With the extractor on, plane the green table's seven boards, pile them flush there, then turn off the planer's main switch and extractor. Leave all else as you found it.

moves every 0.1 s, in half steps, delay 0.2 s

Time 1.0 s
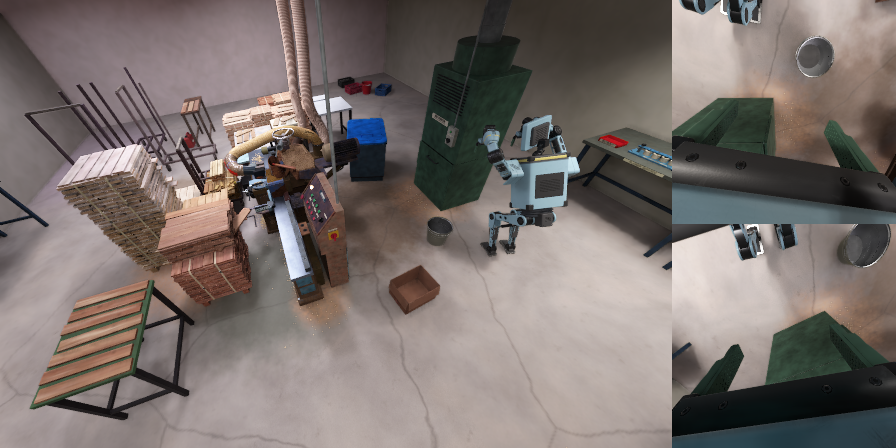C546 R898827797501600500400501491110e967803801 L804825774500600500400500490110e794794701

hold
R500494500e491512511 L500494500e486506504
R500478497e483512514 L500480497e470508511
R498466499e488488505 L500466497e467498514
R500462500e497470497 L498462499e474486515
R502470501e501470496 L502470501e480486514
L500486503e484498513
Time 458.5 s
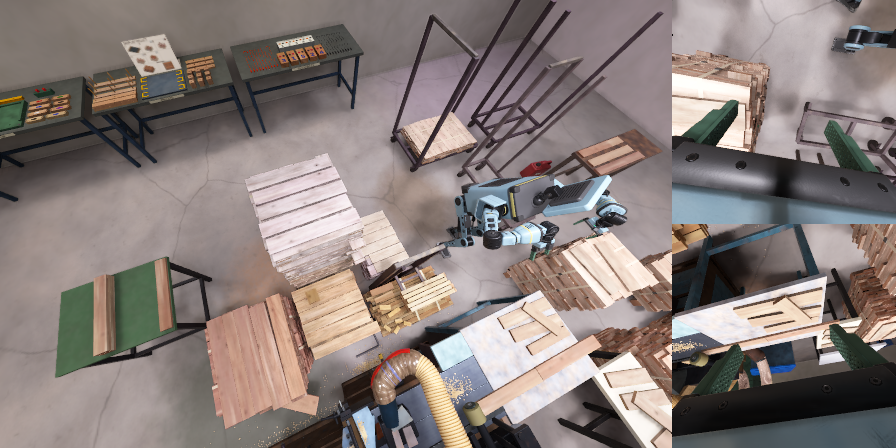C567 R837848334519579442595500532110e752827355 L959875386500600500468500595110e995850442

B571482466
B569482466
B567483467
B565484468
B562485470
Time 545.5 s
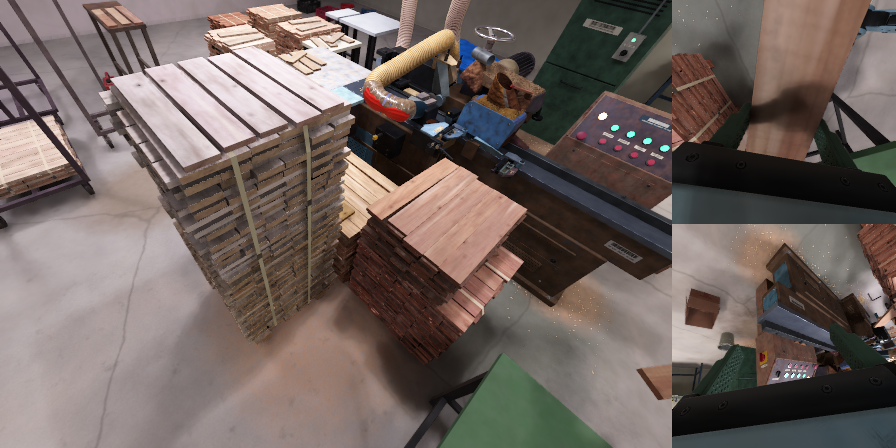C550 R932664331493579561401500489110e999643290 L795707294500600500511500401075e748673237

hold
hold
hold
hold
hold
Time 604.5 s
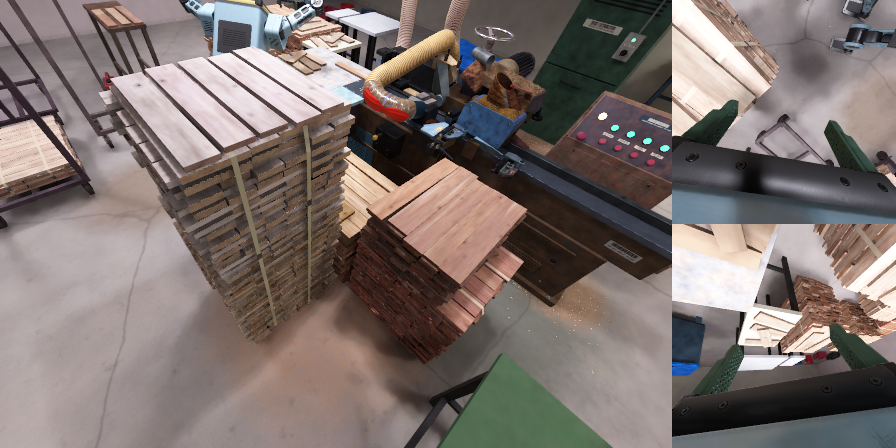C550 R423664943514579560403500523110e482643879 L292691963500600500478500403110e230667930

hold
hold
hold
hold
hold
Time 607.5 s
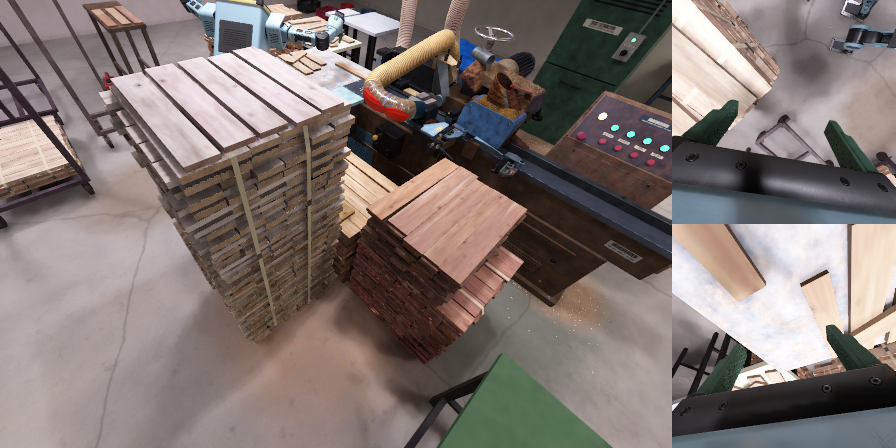C550 R519712903485593534411503455102e493678818 L293691963500600500478500403110e230667930

R593546463492482497500
R591544463492482497500
R588542465492482497500
R572536474494484497500
R553526481496488497500
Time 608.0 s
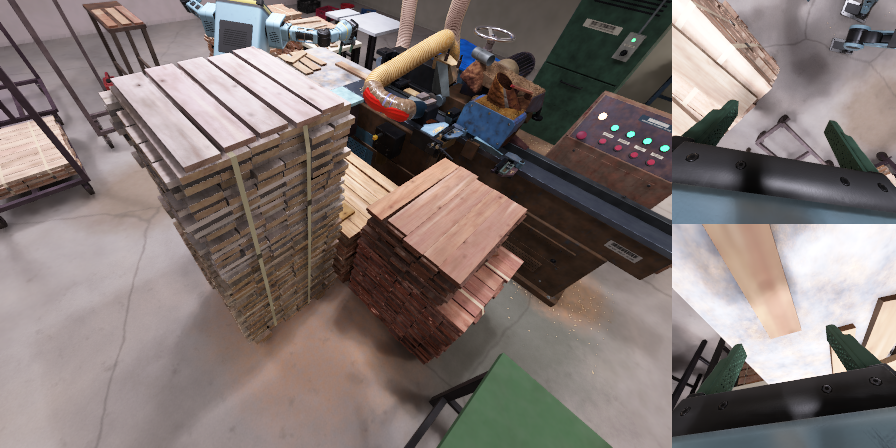C550 R544724893482595525420501439102e496676831 L293690963500600500478500403110e230667930

R529514491
hold
R501500502499500498500
hold
hold
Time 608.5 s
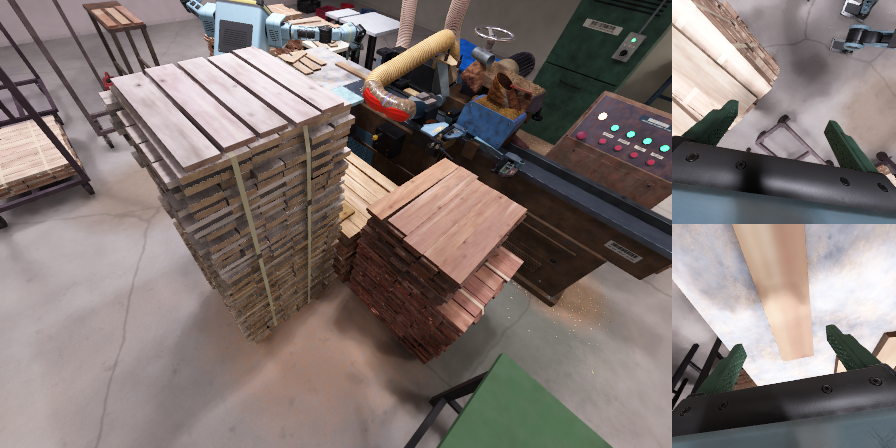C550 R554729889481596521425500434102e497676840 L293690963500600500478500403110e230667930

hold
R517514477495500494500 L507502496501510497500
R534530453487500489500 L516504492503520494500e494494492
R544540437484500486500 L523506488505530493500e494492492
R549542434483500484500 L526506484507534492500
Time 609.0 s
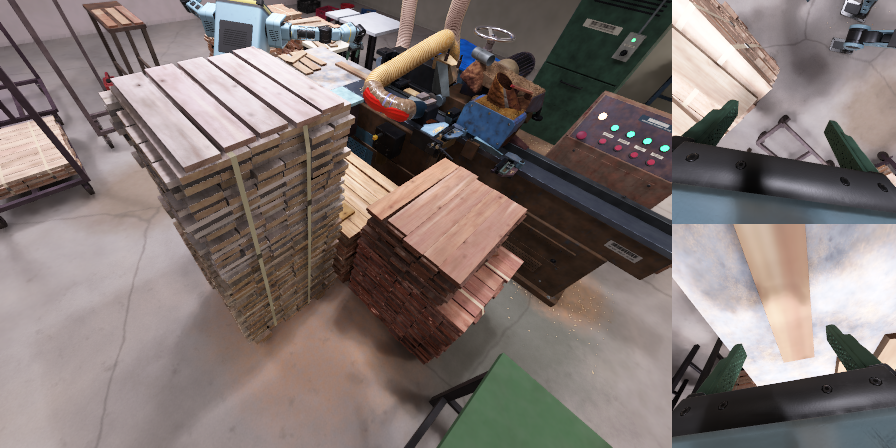C550 R556731886485597518425500434102e497676839 L294691963502600500473501404110e230666930

R552544430483500484500 L527508483506536490500
R551544433483500484500 L528508485504538491500
R538542448486500487500 L528508485504538491500
R525544466491500491500 L528508485506536490500
R512544485 L527508483506536490500
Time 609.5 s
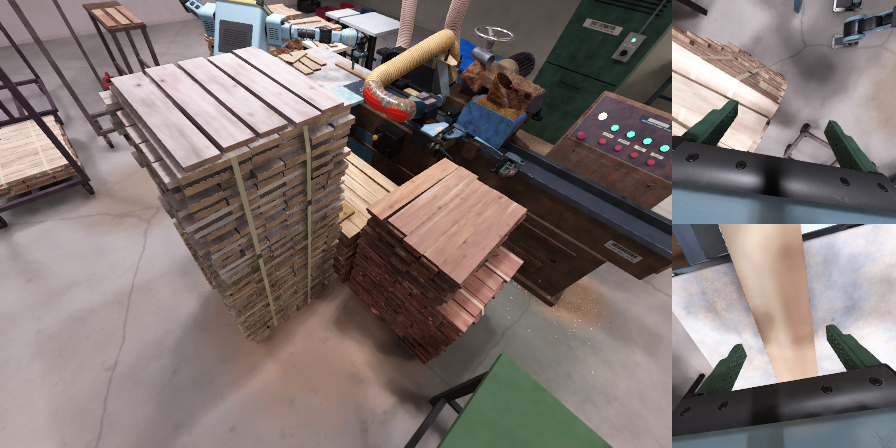C550 R569742868498600503425500434102e497679844 L301693959510599504443509418110e229667930

R503540496 L527508483506538490500
R501524502 L527508483504538491500
R500508500500502500460 L527508483504536491500
R499500503500500500460 L527506483506536490500
R500500500500500500460 L529506482506536490500e499502503
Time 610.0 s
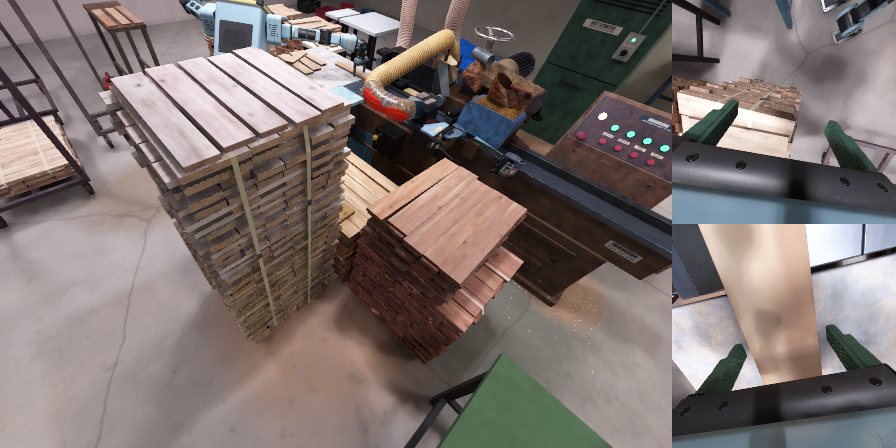C550 R572751865501600500425500434100e497683848 L309695954520598504420519443110e229669930

R500500500500500500460 L529506482506536490500e501502502
R500500500500500500490 L527508483504536491500e502506504
R500500500500500500490 L527508482504536491500e502508504
R500500500500500500490 L529506482506538490500
L529506482506538490500
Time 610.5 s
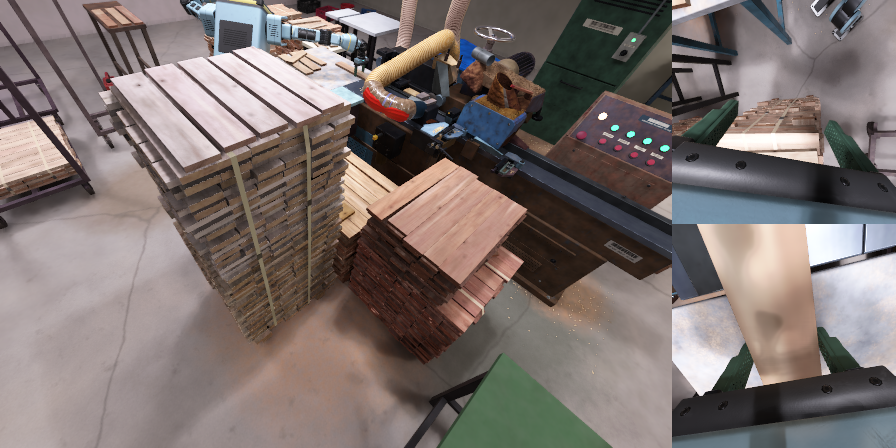C550 R571751865501600500425500434076e497683848 L316697950530595500408529474110e230671931

R499500503 L527508482504536491500
R486498516 L525508483504534491500
R472496533 L523506483504534491500
R462490545 L519504485504528491500
R457484547 L517504489503522494500
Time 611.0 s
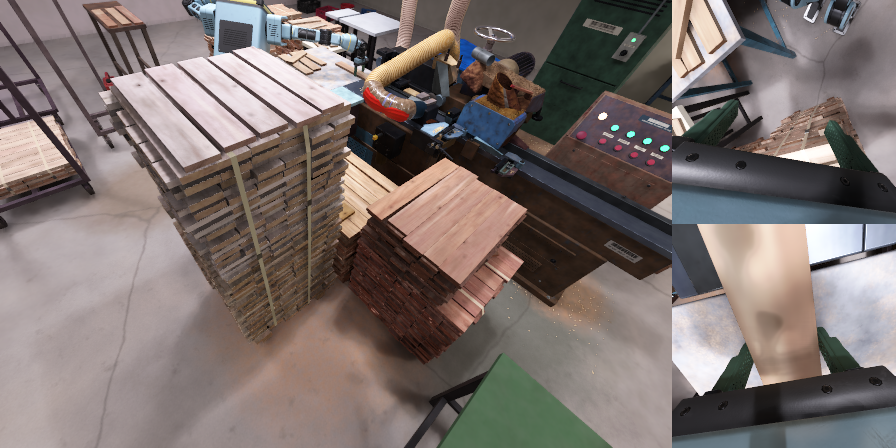C550 R569751867501600499425500434076e497681843 L324699945537593494408537508110e232674933

R455464548 L510504493503512496500
R457442547 L504502498
R472450533500500500500
R489478513 L498500501500500500500
hold
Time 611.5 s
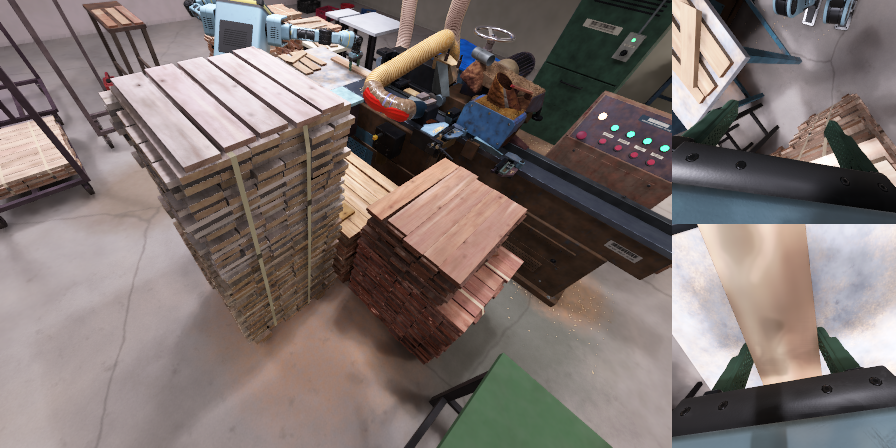C550 R559743880501600500425501434076e497677835 L327699943540591491411541521110e233675934

hold
hold
hold
hold
R497500499 L498498501
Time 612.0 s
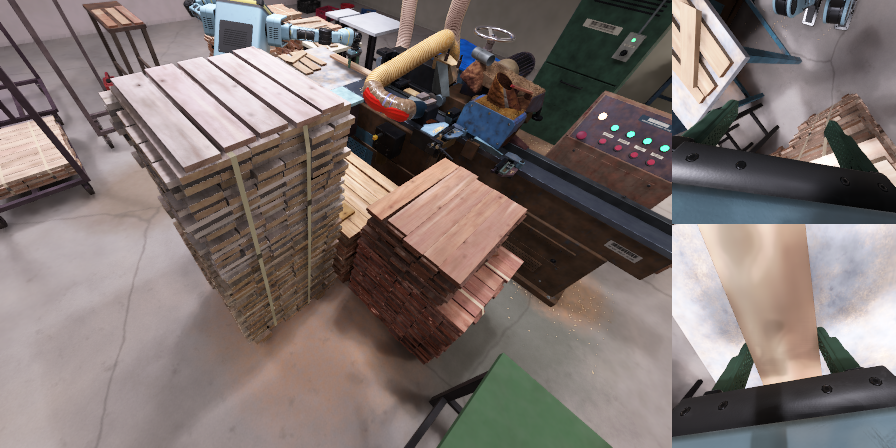C550 R558742880501600500425500434076e497677835 L327699943540591491411541521110e233675934

hold
hold
hold
hold
R480462522
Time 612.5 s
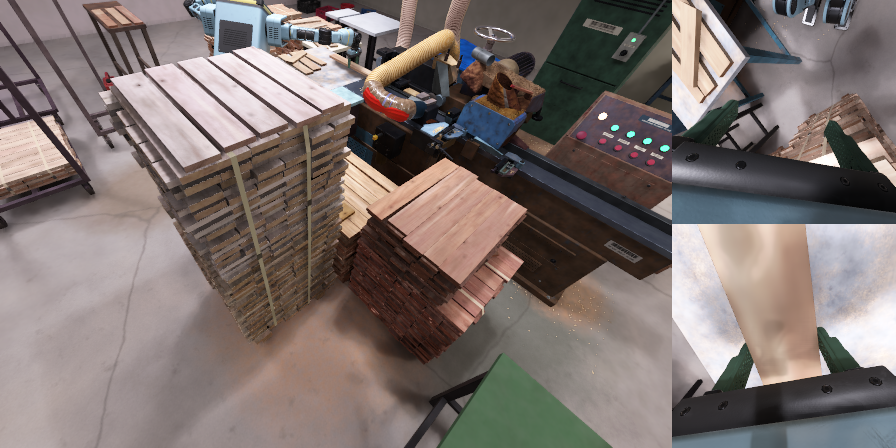C550 R558742880501600500425500434076e497677834 L326699943540591491411541521110e233675934

R458430545500502500500
R439422557500506500500
R431434558500510500500
R424450558500516500500
R416462560501522502500
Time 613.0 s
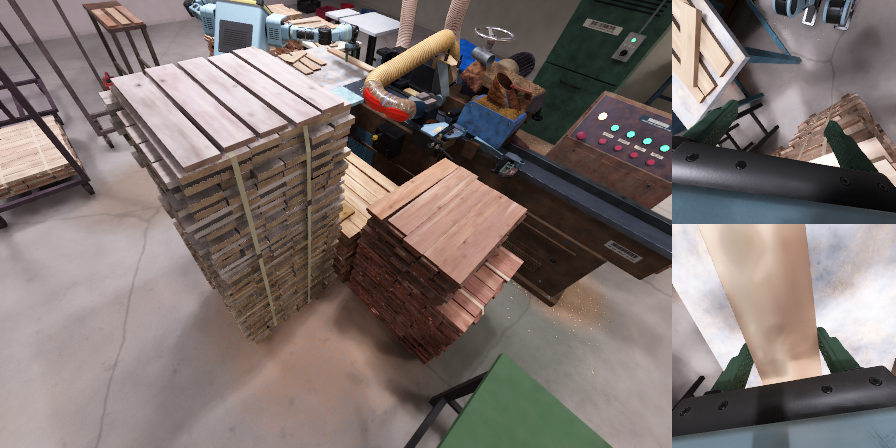C550 R548729890501600499422500437076e496676832 L326699943540591491411541521110e233675934

R412470560501524502500
R409474559501524502500
R409476559500524500500
R409478559500524500500
R409478559503524501500
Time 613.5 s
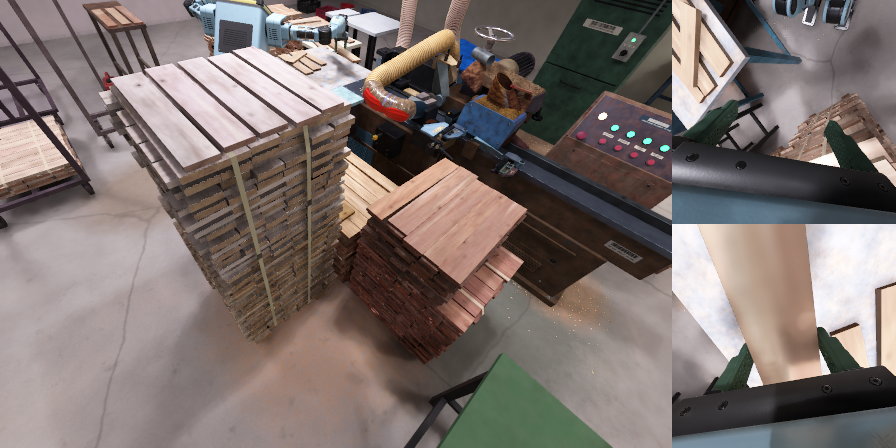C550 R525720905501600499411500455076e497675835 L326699943540591491411541521110e233675934

R411478558503526501500
R409476559500526500500e501490549 Le501500502
R409476559500524500500
R411476558501524502500
R408480557501524502500
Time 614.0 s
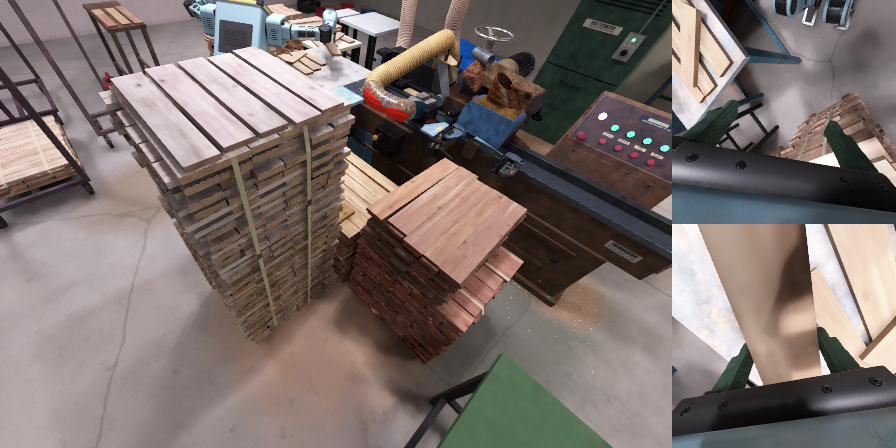C550 R501715921501600499402501479076e497673847 L326699943539591491411541521110e233675934

R407482555499522503500
R406482554501520506500e490488566
R403484551502518508500e487486561
R401486547503518510500e484490560
R398492547502516512500e482492561
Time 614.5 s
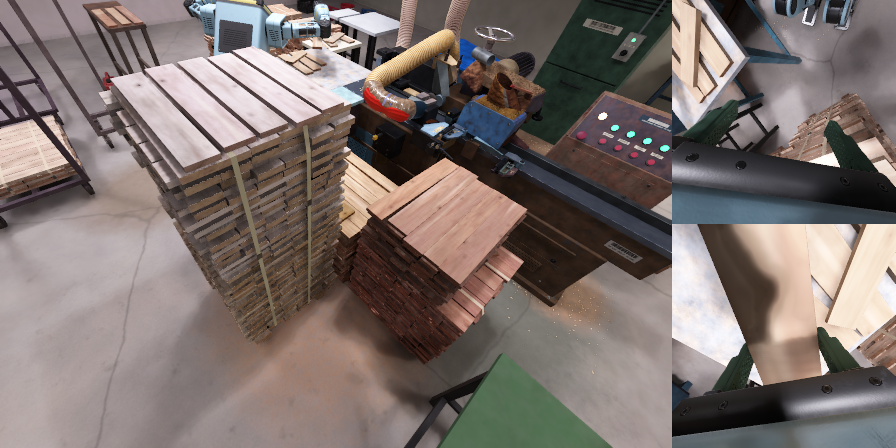C550 R476710936498600500400498500076e495671865 L326699943539591491411541521110e233675934

R399494544503512514500
R397496540502510517500
R394496539503508519500
R394498539503508519500
R394498539503508519500
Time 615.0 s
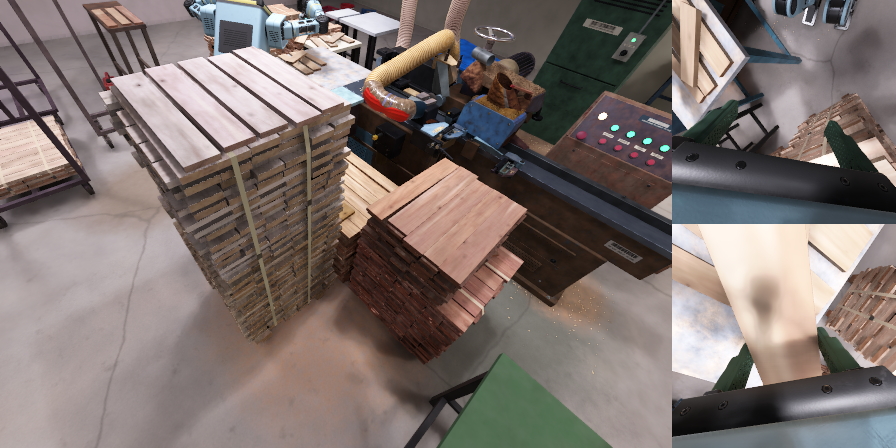C550 R448708948485599502402485514076e489670881 L326699943540591491411541521110e233675934

R396500539503508519500e469502552
R400498537503508519500e469500548
R416498530504506516500
R440498523502504512500 L499502498
R469496514
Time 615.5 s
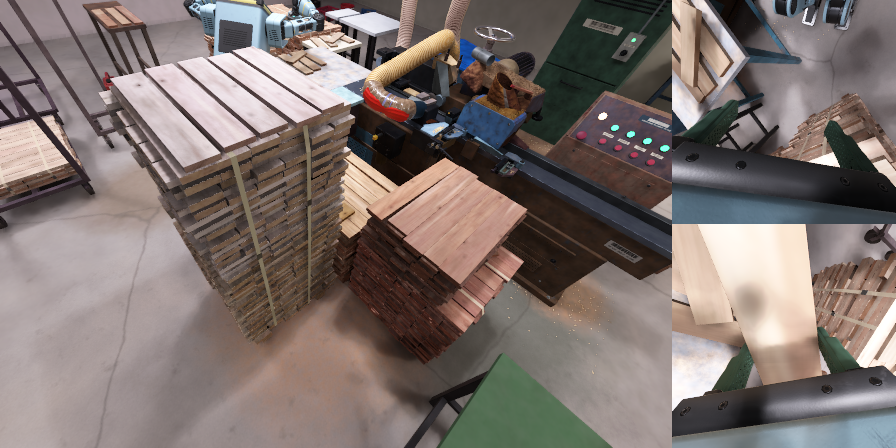C550 R420708958469595506407469521076e481672895 L326699943540591491411541521110e233675934

R491498505501502502500
hold
hold
hold
hold
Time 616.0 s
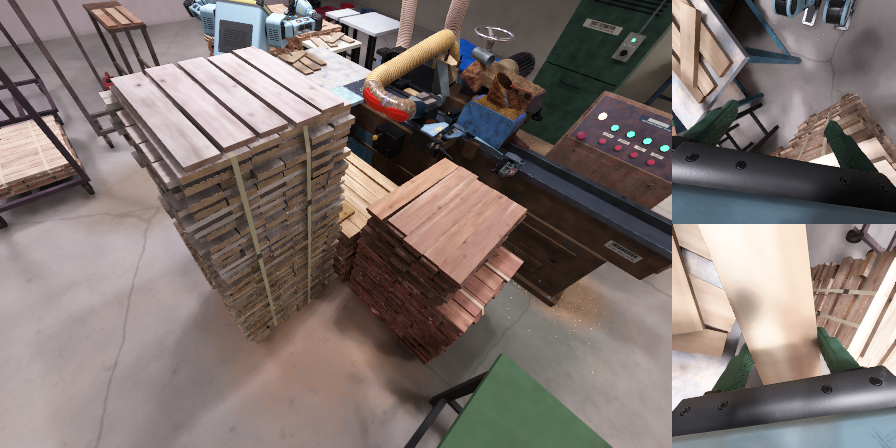C550 R414708961466594508409465522076e479672897 L326699943540591491411541521110e233675934

R502498499
hold
hold
hold
hold
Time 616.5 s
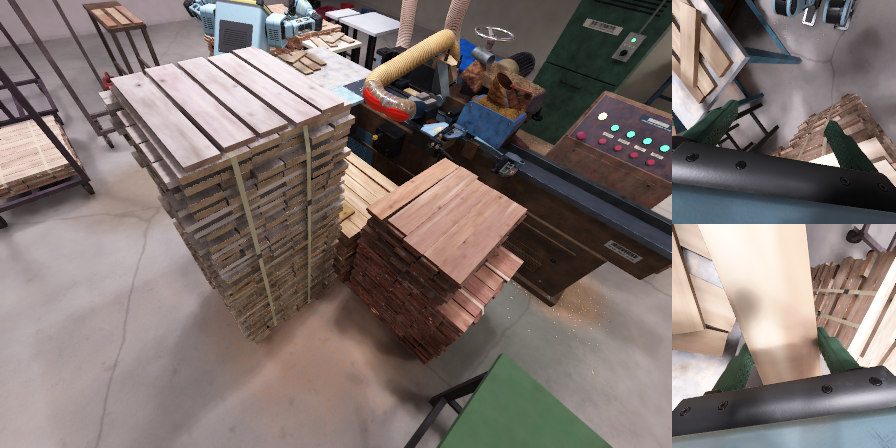C550 R415708961466594508409465522076e479672897 L326699943540591491411541521110e233675934

hold
hold
hold
hold
B499501500
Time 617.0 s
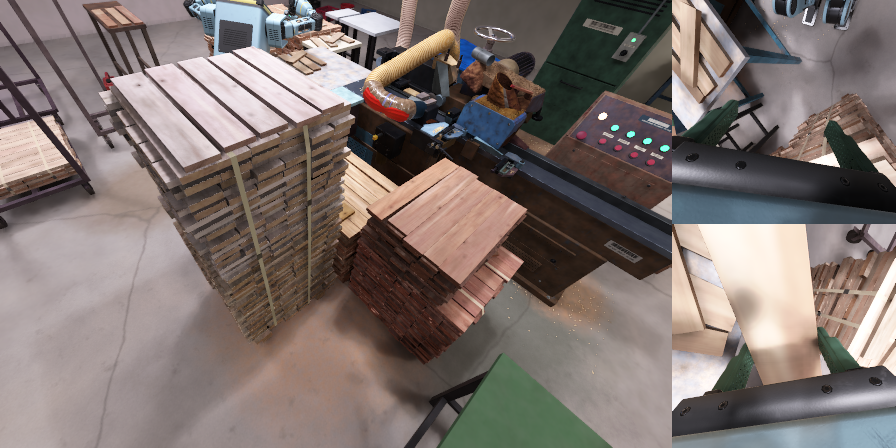C550 R415708961466594508409465522076e479672897 L326699943540591491411541521110e233675934

B497503500
B495506500
B493509500
B490511499
B488513499
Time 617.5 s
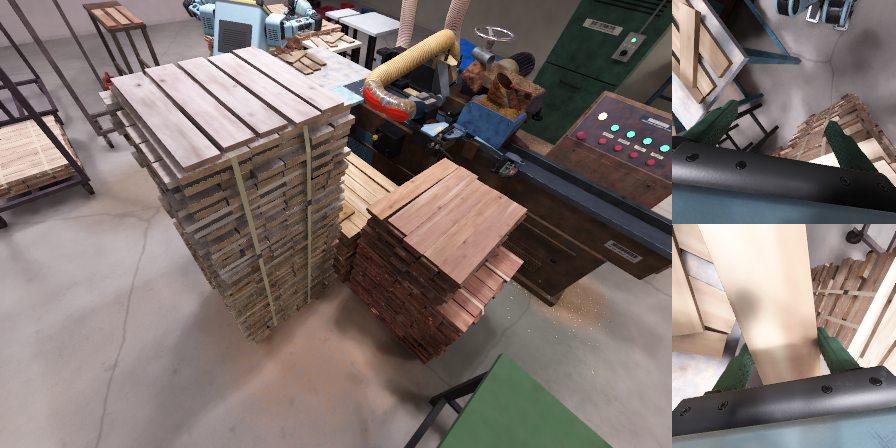C550 R413708960466594508409465522076e477672895 L324699942539591491411541521110e230675933

B487516499
B485518500
B483520499
B481522499
B479525499
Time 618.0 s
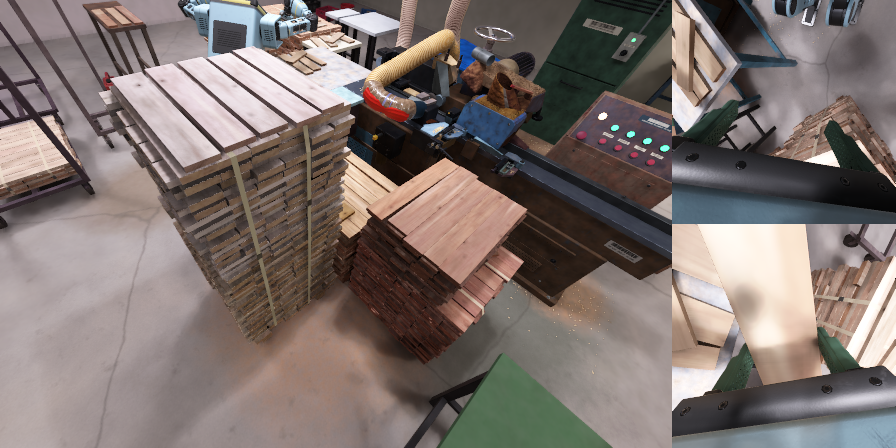C550 R403708955466594508409465522076e466672890 L315699937540591491411541521110e220675928

B477527499
B475528499
B474530499
B473532499
B472533498
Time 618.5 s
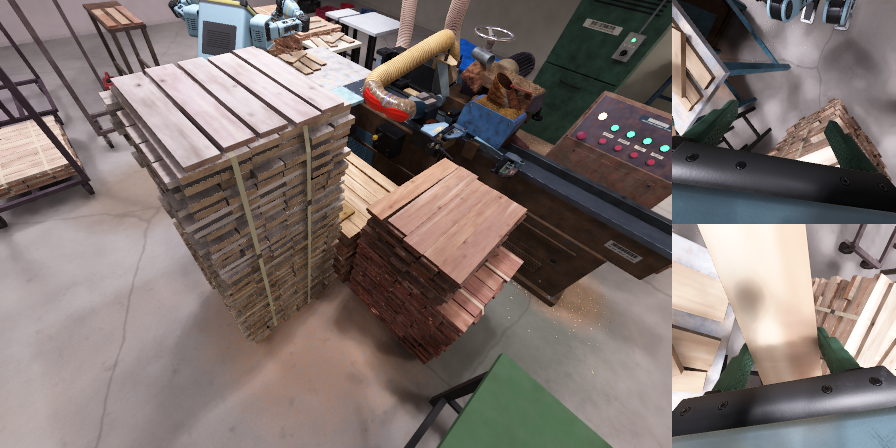C550 R387708946466594508409465523076e449672880 L299699929539591490411541522110e203675919

B470534498
B469536499
B468537499
B467538498
B466539498
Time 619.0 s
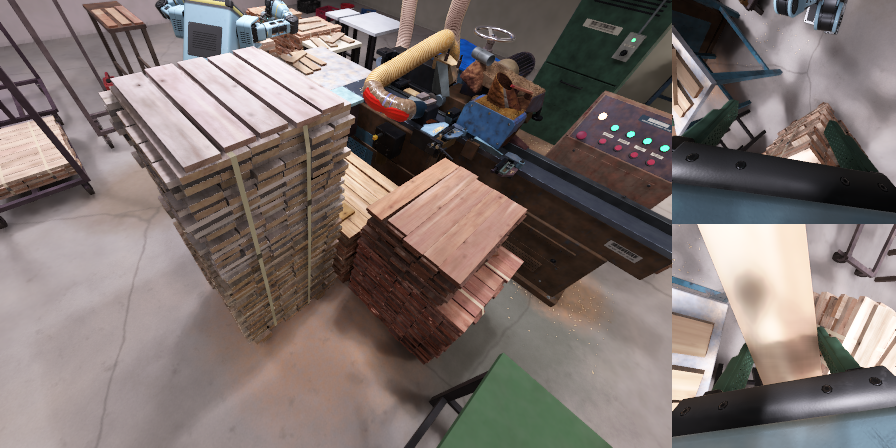C550 R366708934466594508409465523076e427672868 L278699917539591490411541522110e182675909

B466540498
B466540499
B466540499
B466540498
R502498499 B465541498
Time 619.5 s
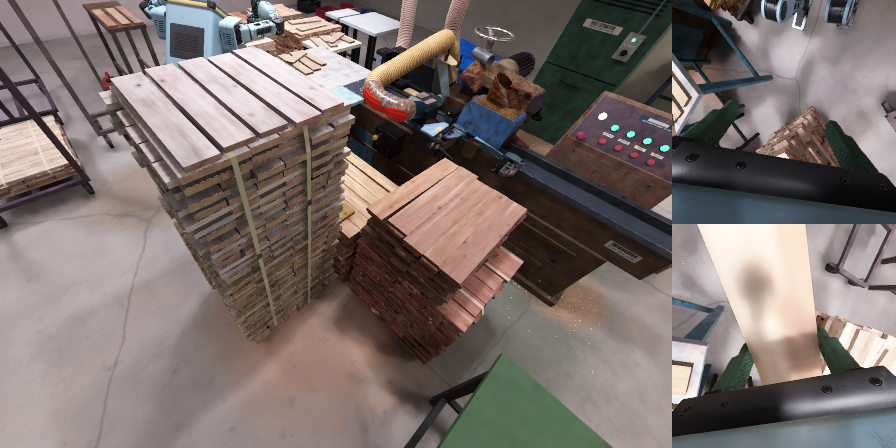C550 R341708921466594508409465524076e402672855 L253699905539591490411541523110e157675897

B465540498
B465540499
B466540498
B467539498
B467538498
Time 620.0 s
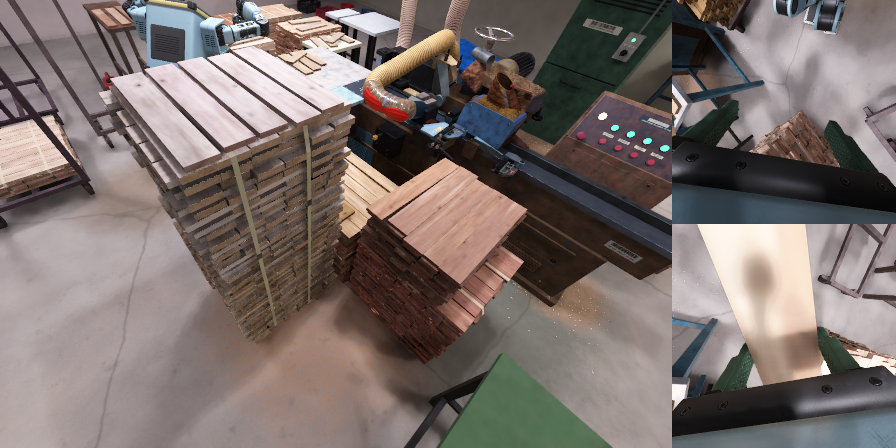C550 R316708908466594509410465524076e377672841 L228699892539591490412541523110e132675885

B468537499
B469536499
B470535499
B471534498
B472532498
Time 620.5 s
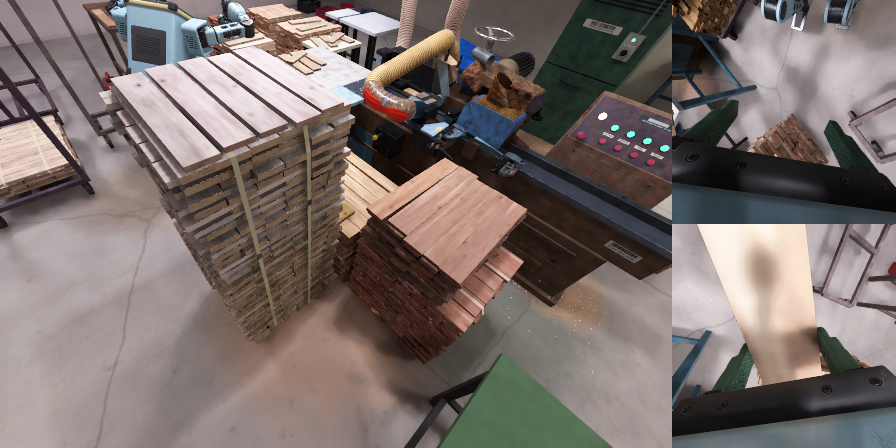C550 R293708896466594509410465525076e354672829 L204699881539591490412541524110e109675874

B473531499
B475529499
B477527499
B479525499
B480523499
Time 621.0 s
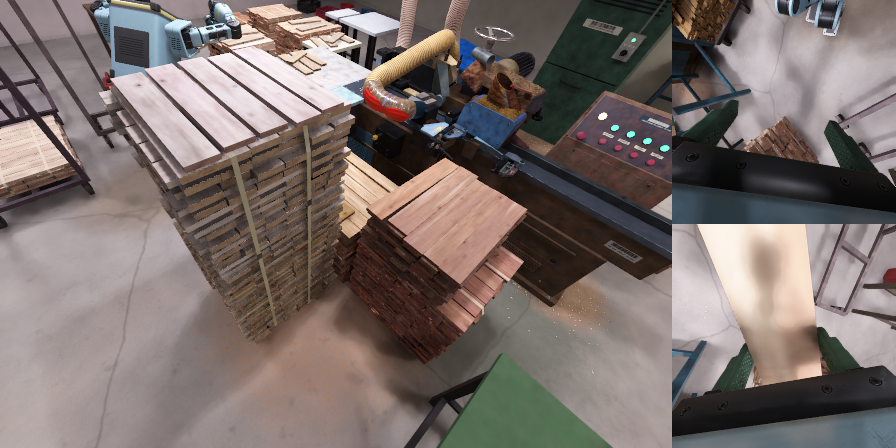C550 R274708886466594509410465525076e334672819 L185699871539591489412541524110e090675865

B482521499
B484519499
B486516500
B488514500
B490512500
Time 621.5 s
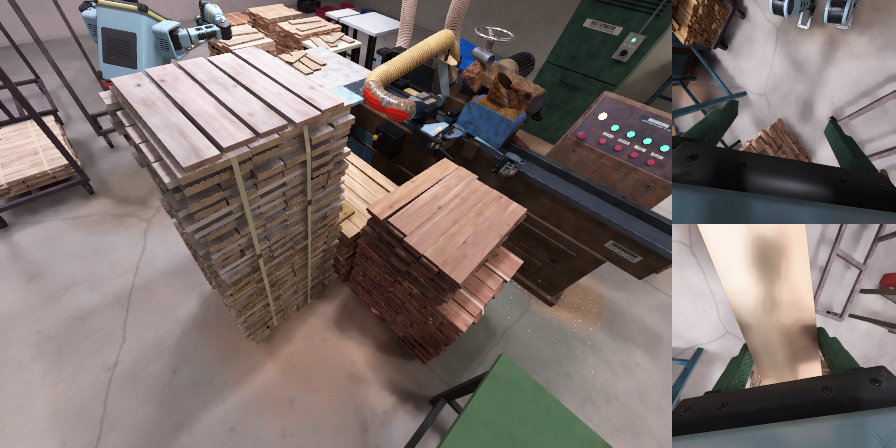C550 R260708879466594509410465526076e322672812 L171699865539591489412541524110e077675859

B492509499
B494506499
B497504500
hold
hold
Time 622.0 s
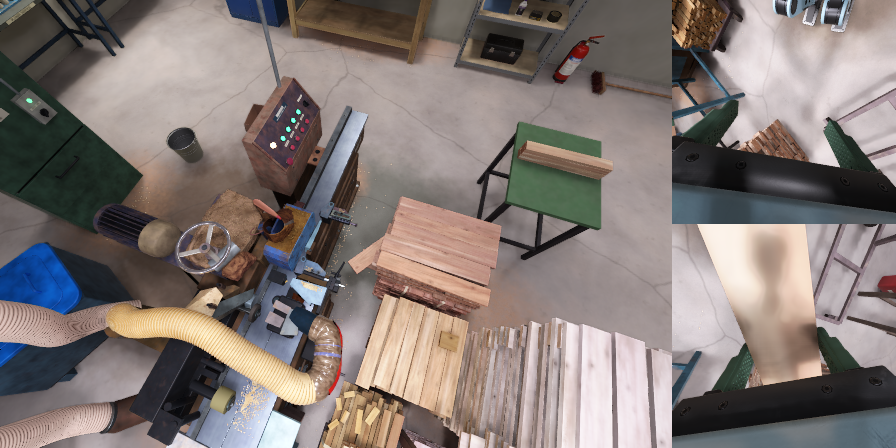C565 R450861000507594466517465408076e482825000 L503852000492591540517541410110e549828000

hold
hold
hold
hold
hold
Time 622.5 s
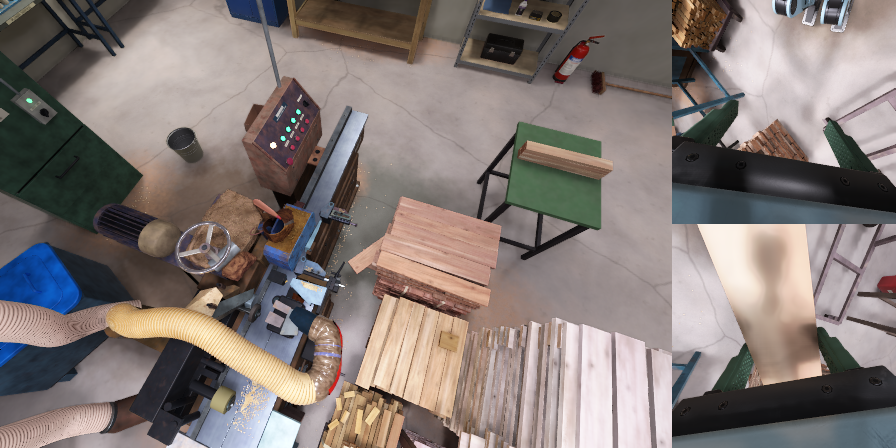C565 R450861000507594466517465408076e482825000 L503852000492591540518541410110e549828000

hold
hold
hold
hold
B499499499
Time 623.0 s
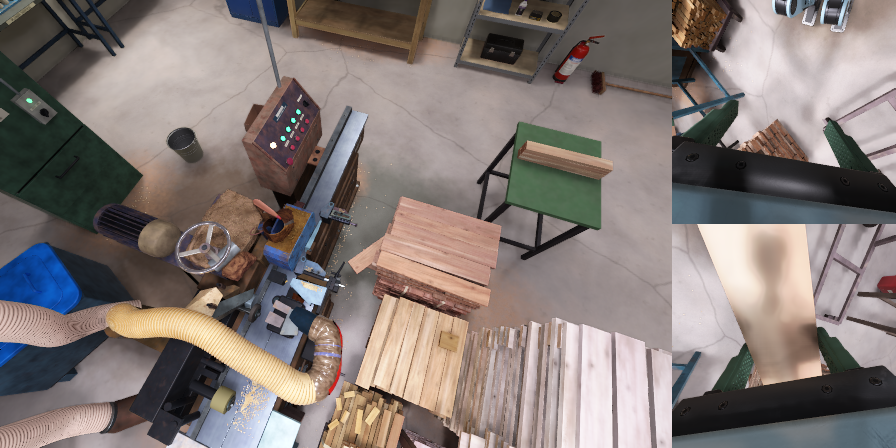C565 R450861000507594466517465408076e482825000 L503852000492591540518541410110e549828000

B496498497
B492497495
B488495493
B485493490
B481492487
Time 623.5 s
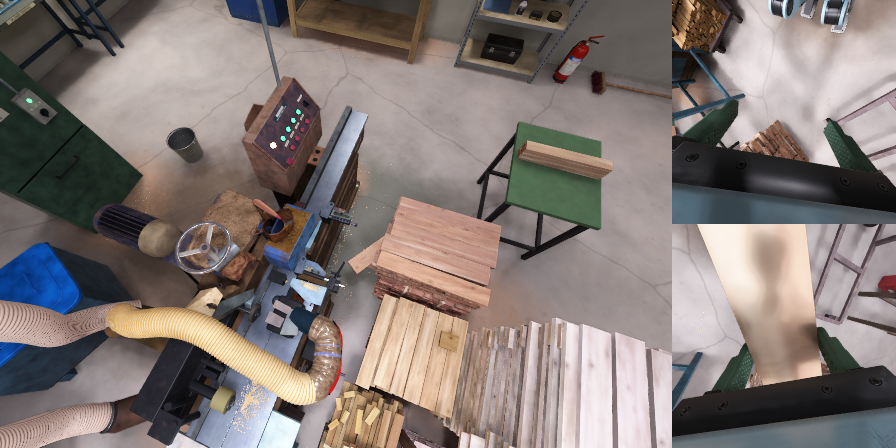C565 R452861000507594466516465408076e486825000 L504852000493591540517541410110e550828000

B477491485
B474489484
B471488481
B468487479
B464485477
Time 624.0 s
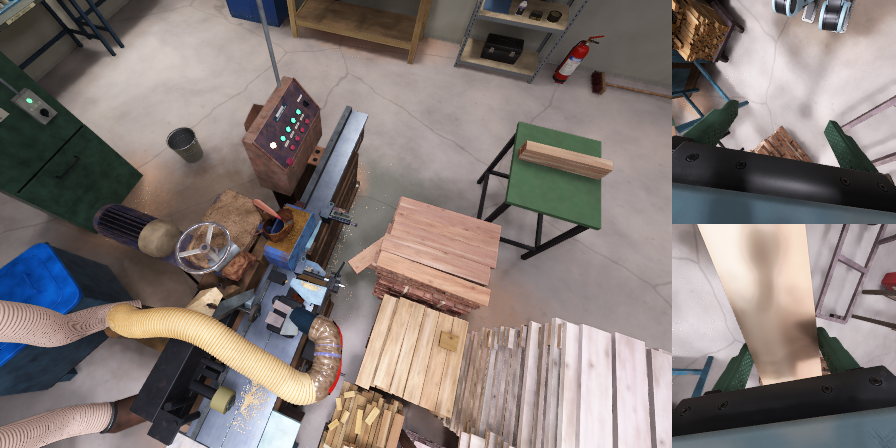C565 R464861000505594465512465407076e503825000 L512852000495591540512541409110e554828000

B461484475
B458483473
B455482471
B453481469
B450480467
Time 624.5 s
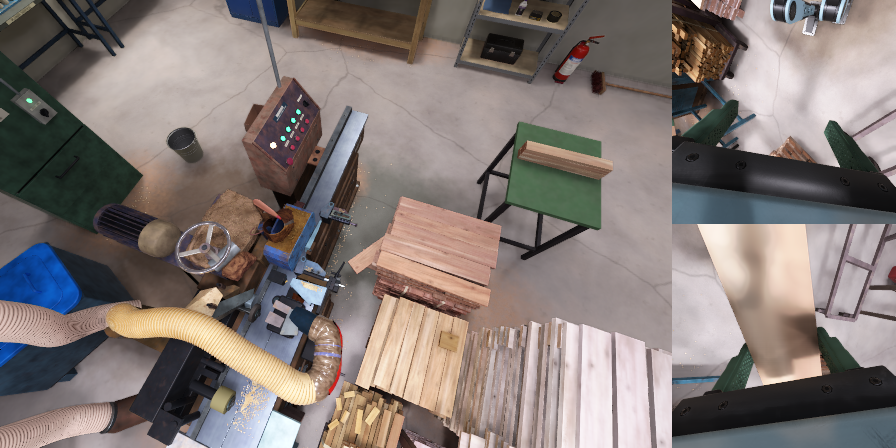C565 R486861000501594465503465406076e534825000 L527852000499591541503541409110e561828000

B447479466
B444478464
B442477462
B440476462
B438476461
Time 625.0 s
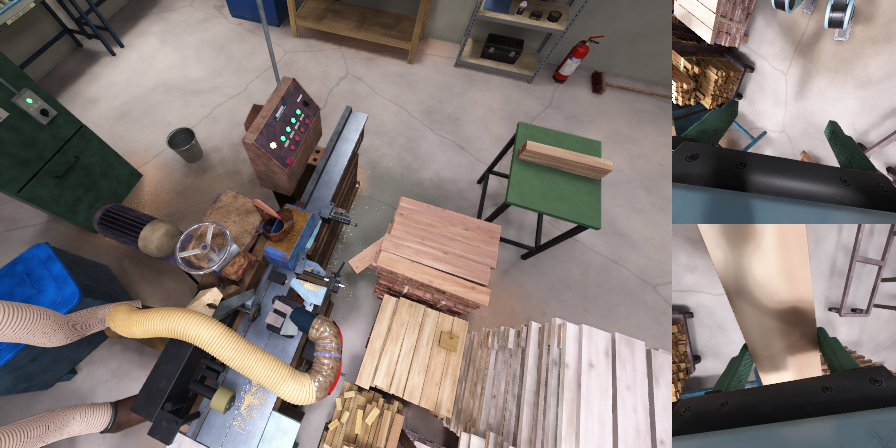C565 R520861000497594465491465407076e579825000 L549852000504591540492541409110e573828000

B436475459
B435475458
B434474457
B433474456
B431473455
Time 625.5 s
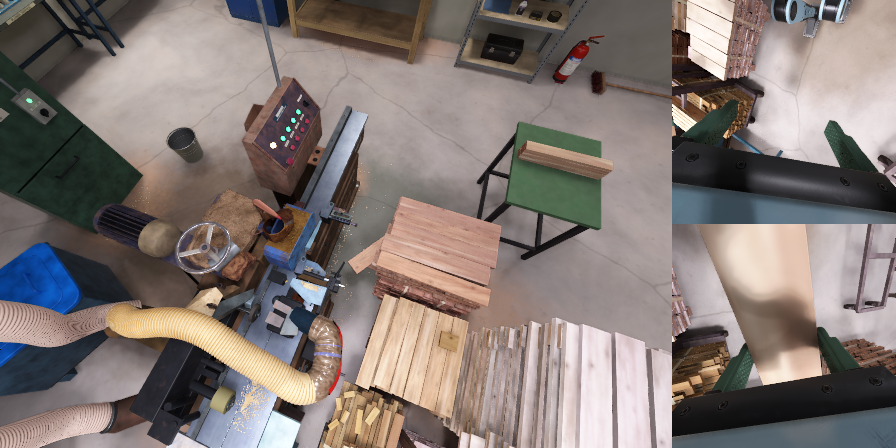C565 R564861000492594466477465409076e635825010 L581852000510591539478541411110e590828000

B430473455
B429473455
B429473455
B429473454
B428472454
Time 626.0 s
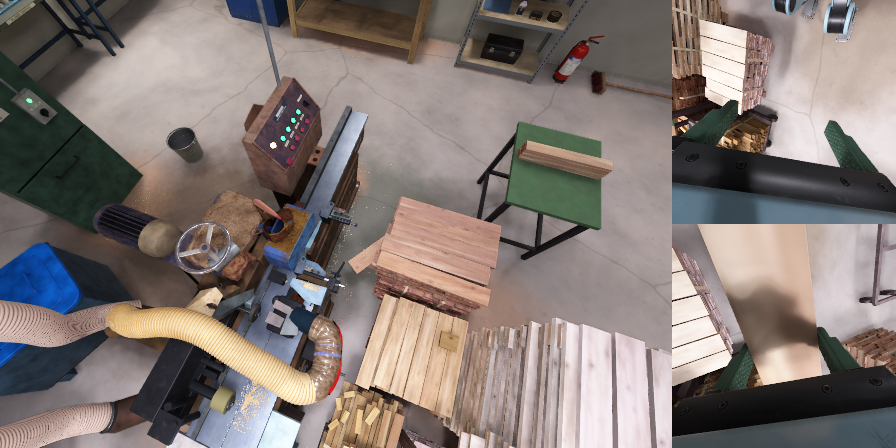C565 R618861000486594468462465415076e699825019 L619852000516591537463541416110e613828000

B428472454
B429472454
B429473454
B430473455
B431473455
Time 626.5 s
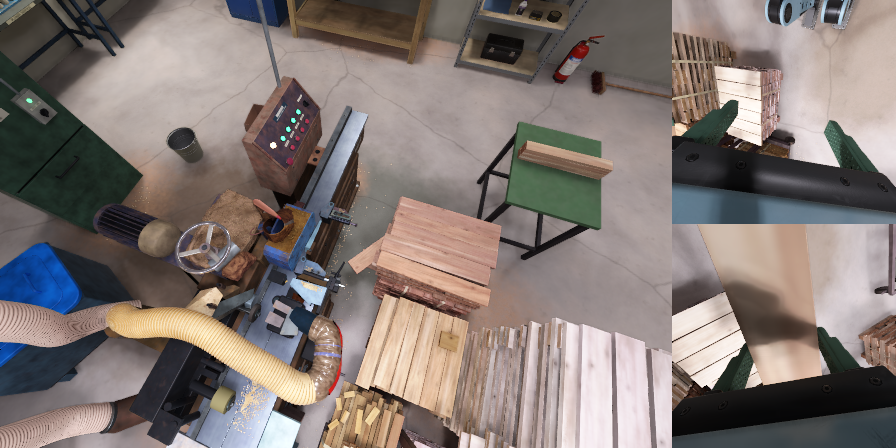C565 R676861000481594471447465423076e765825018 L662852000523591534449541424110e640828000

B432474456
B433474457
B434474458
B436475459
B438476460
